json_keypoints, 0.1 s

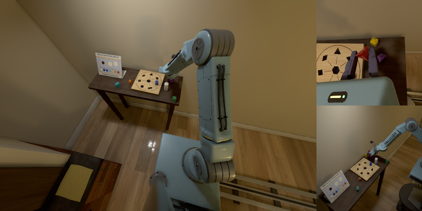R 658 262 119, 75 12 -65, 16 -99 0, 27. Camera 5 200 698, 48 11 -87, 23 -97 0
{"arm": {"points": [568.7, 247.7, 197.9, 654.5, 285.2, 119.3, 662.1, 239.1, 119.5]}}

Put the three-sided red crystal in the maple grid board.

{"arm": {"points": [577.2, 290.6, 198.9, 658.7, 334.5, 120.3, 669.5, 298.7, 120.5]}}
